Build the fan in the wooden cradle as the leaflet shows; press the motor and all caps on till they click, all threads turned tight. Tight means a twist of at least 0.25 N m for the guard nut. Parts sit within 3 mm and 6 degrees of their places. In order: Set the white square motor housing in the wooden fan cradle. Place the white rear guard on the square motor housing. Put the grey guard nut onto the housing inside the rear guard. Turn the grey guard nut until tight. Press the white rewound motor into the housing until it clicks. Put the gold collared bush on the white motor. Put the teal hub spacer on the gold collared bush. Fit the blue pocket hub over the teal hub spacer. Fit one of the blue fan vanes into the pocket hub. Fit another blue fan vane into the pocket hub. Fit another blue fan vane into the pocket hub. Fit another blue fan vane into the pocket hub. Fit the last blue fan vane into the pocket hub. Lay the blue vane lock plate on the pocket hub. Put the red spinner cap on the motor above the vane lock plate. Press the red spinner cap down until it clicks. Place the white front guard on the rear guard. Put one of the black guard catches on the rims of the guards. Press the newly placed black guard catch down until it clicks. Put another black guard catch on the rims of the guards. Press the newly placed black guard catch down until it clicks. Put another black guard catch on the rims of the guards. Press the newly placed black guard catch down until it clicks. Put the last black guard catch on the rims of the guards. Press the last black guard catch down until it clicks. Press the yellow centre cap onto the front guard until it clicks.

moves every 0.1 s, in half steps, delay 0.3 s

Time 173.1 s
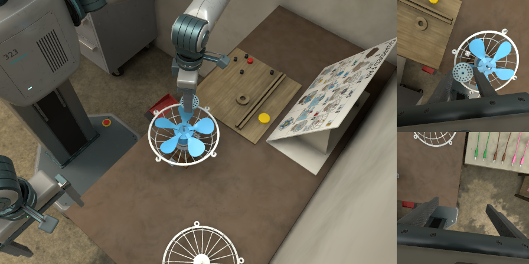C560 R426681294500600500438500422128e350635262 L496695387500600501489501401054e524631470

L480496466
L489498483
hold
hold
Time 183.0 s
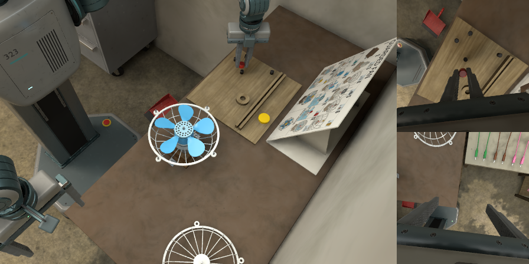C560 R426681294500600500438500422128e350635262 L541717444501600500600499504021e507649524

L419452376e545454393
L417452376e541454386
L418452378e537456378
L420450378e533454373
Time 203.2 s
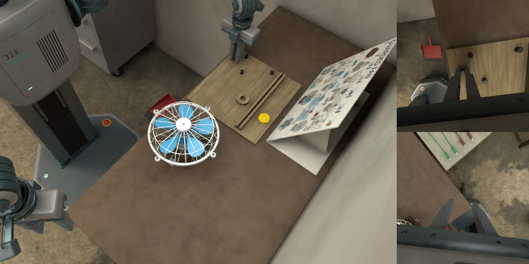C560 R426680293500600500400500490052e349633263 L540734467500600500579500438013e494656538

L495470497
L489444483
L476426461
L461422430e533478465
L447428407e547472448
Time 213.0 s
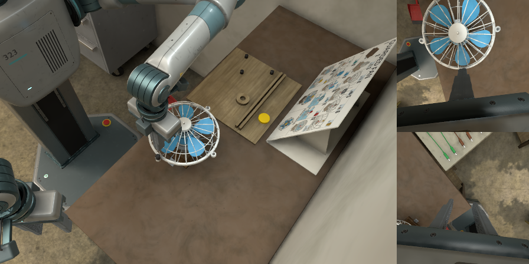C560 R426681293500600500400500490052e349632263 L479694354500600500578500437000e517623430

L578504629e516524644
L576516630
L576524630
L576530628
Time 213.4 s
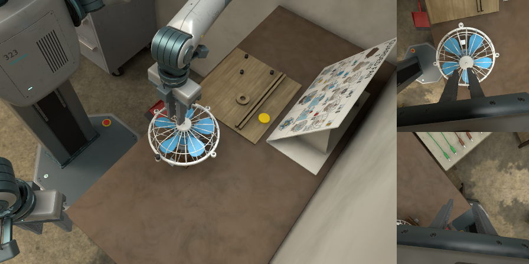C560 R426680293500600500400500490052e349632263 L490688372500600499578500437024e521622453

L576536628502498499500
L575540626e482550630
L572544625e475548626
L572548625e468548622
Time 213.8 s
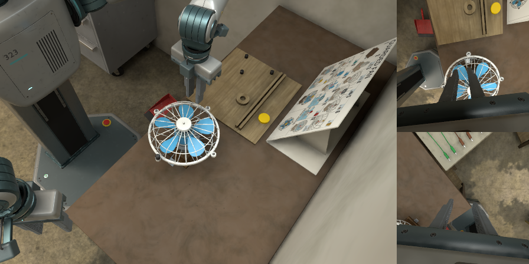C560 R426680293500600500400500490052e349632263 L503691393500600499578500437024e522628476

L572550625e464550617
L572550625
L572548623
L572548623
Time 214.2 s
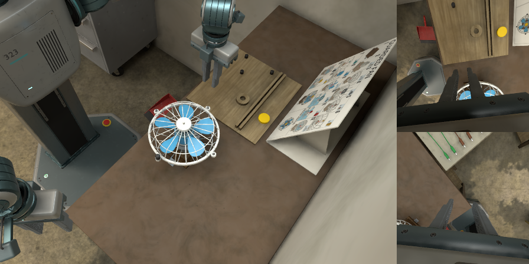C560 R426680293500600500400500490052e349632263 L516699415500600499578500438024e517638502

L572548623
L574548624
L572548623
L572548623
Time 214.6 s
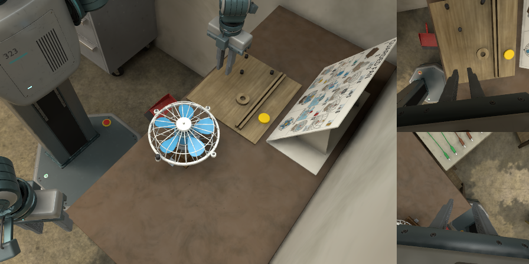C560 R426680293500600500400500490052e349631263 L527706432499600499578500438024e512644515

L572546623
L569546619
L564542608501498498500
L548532586
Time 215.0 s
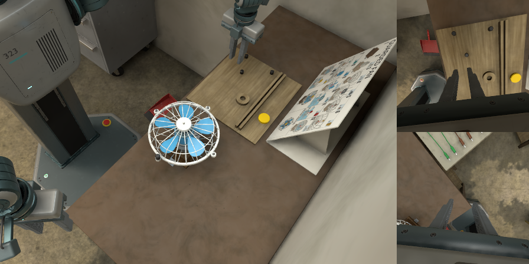C560 R426680293500600500400500490052e349631263 L539714451499600499578500438024e503650528

L534520559
L520510534
L510504518
hold
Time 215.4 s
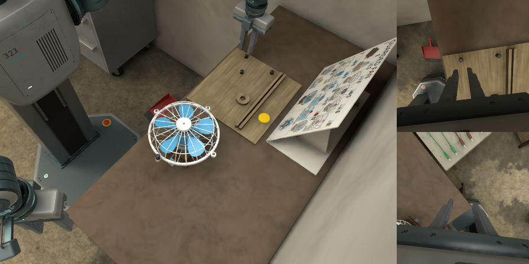C560 R426680294500600500400500490052e349631263 L549721468499600499579500438024e497653536

L499500504
hold
hold
hold
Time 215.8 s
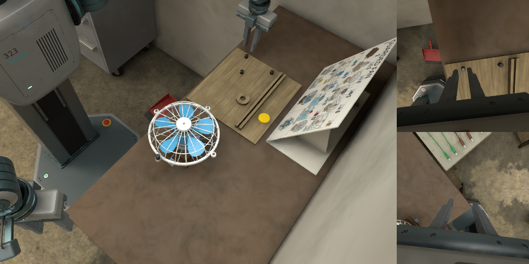C560 R426680293500600500400500490052e349631263 L552723473500600500579500438024e496654537

hold
hold
L498496499
L494496495
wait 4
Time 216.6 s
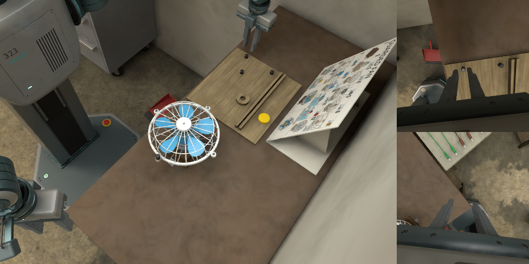C560 R426680293500600500400500490052e349631263 L552723473500600500579500438024e496654537

L498512501
L498526499
L498546499500502500500
L498556499
L498552501
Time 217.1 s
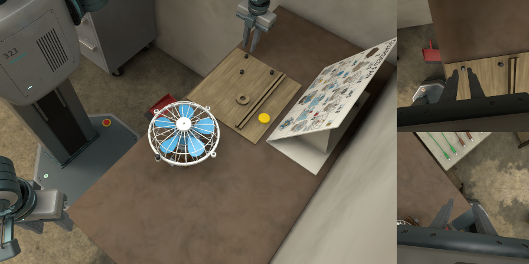C560 R426680293500600500400500490052e349631263 L552723472500600500579500438024e496654537

L498538501500500500500
hold
hold
L498500499
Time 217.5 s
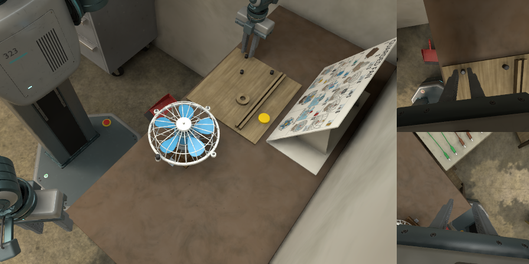C560 R426680293500600500400500490052e349631263 L552732472500600500578500438024e496655536

hold
L498498499500500500476
hold
hold
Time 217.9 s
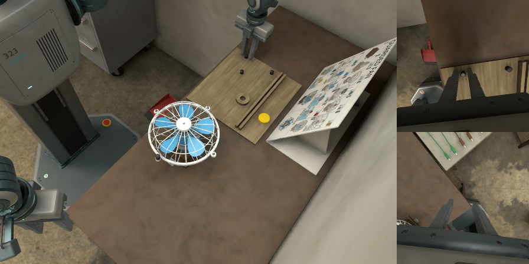C560 R426680293500600500400500490052e349631263 L552734472500600500578500438024e497655536

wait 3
L498484501
L495466497
L487442477
L474428454
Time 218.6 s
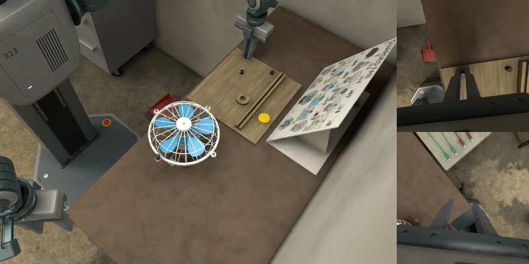C560 R426680293500600500400500490052e349631263 L552734472499600500578500438013e497655536

L458428421
L444434396
L435442380
L433448374
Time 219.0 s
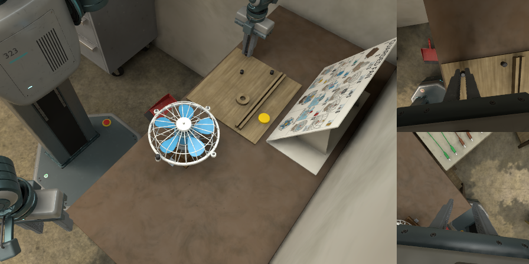C560 R426680294500600500400500490052e349631263 L551727470500600500578500438013e497654536

L433450372e556476423
L431450372
L430450371
L430448371500502500500
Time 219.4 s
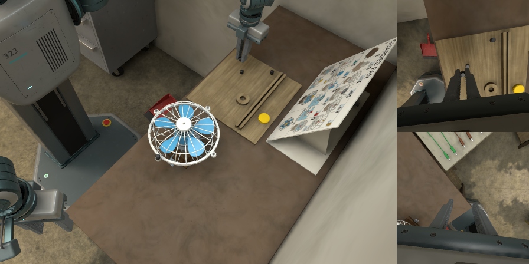C560 R426680293500600500400500490052e349631263 L542718452500600500578500438013e504652528

L430450371
L432450370e551464385
L431450372e547460378
L431452372e542458373
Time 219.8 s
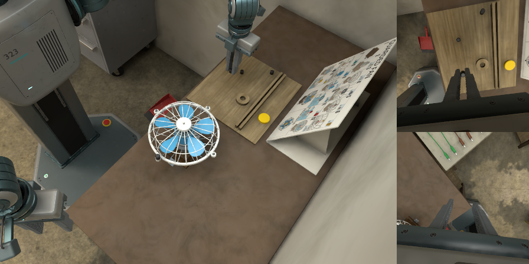C560 R426680293500600500400500490052e349632263 L530709429500600500578500438013e515647510

L434456376
L436468383
L450480408
L464490436
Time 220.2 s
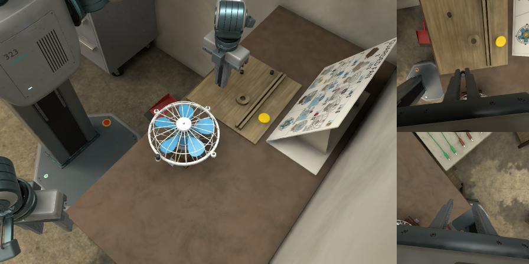C560 R426680293500600500400500490052e349631263 L521702411500600501578500437013e520642495

L479498465
L488500481
hold
hold
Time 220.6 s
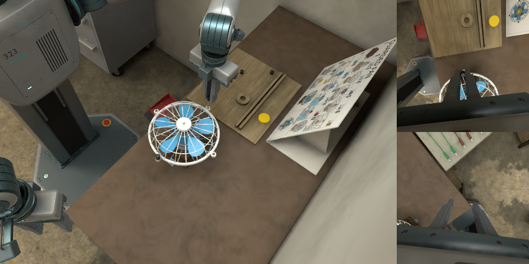C560 R426681293500600500400500490052e349631263 L513698395500600501578500437013e524638479

hold
L498498501
hold
hold
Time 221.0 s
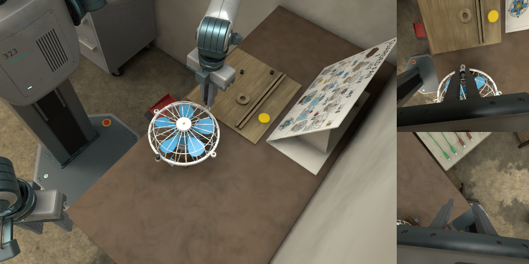C560 R426680293500600500400500490052e349631263 L511699392500600500578500437013e524638476

hold
hold
L499498504
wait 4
L501508504
L504516507
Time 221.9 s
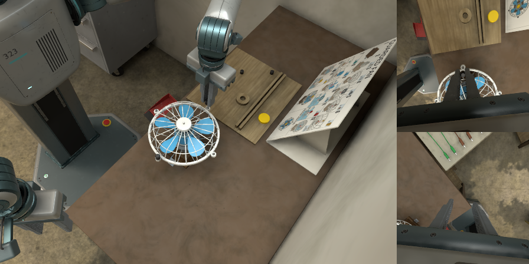C560 R426680293500600500400500490052e349631263 L511699393500600500578500437013e524638476

L505526509
L504526507498500501500
L501524504
L501520502
L499518502
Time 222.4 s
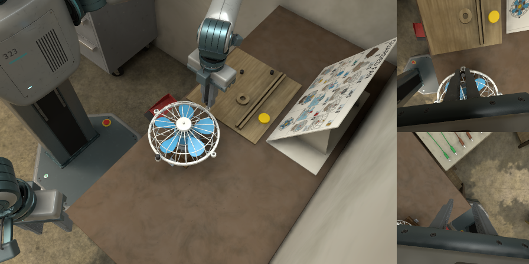C560 R426680293500600500400500490052e349631263 L512701393500600500578500437013e525640477

L498516501
L498512501
hold
hold
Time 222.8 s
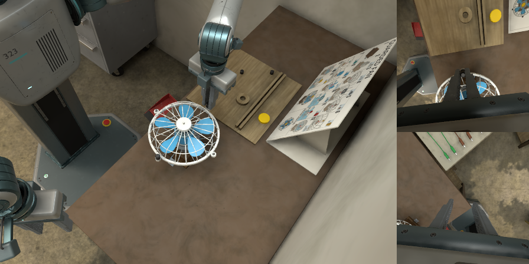C560 R426680293500600500400500490052e349631263 L512705394499600500578500437013e525642478

hold
hold
L499498502500500500510
L499498502500500500508
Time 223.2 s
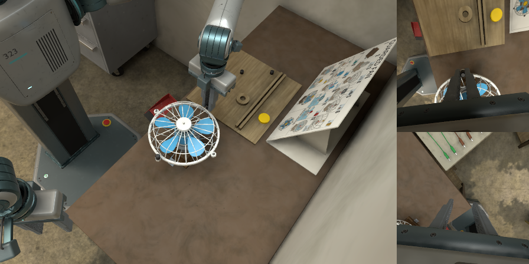C560 R426680293500600500400500490052e349631263 L512706393500600500578500437013e525642478

hold
hold
L498494501e499492496
L498488501
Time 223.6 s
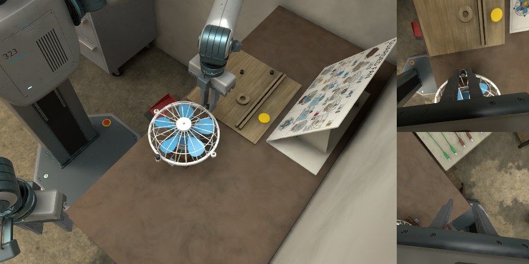C560 R426680293500600500400500490052e349631263 L512706394499600500578500437021e525642478

L498480501
L499476502
L499480502
L499486502
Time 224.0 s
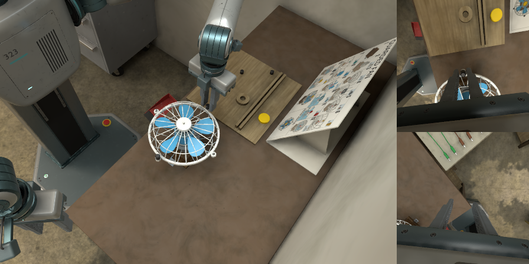C560 R426681293500600500400500490052e349632263 L512705393499600500578500437021e525641478

hold
hold
L498498501500500500479
hold
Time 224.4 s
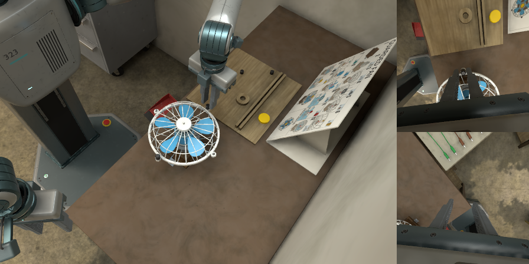C560 R426680293500600500400500490052e349632263 L512703394499600500578500437021e524640478

L498498501
hold
L501502502
L502510506
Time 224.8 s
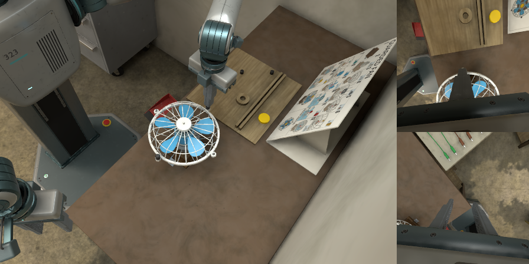C560 R426680293500600500400500490052e349632263 L512703394499600500578500437000e524640478

L504520507
L505526511
L505530509
L502534506
L499534504
